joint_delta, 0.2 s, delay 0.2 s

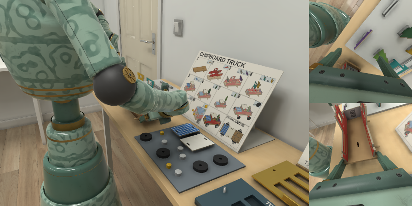R joints 22 34 -55 81 114 -63 106, 328 -86 39, -13 78 -61, 99 16 0, 91. L joints 48 55 -100 132 59 -91 62, 236 214 100, 10 2 -99, 78 62 9, 109. Torso joints 463. Base. Camera 79 -873 450, 28 88 -39, 95 -31 0

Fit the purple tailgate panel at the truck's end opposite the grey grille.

R500498499497496502499490 L438534539510453511821500 T502 B500500500
